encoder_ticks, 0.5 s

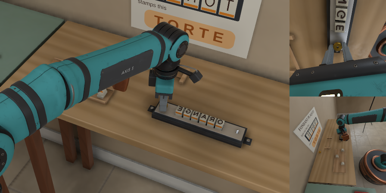R joints 22 7 97 0 75 -125, 678 -252 43, 0 0 -100, -98 -22 0, 25. Camera -122 -441 897, 67 21 -71, 32 -95 2
2302,2132,3154,2050,2904,626,25

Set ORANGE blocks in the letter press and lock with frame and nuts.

2302,2132,3154,2050,2903,1439,20
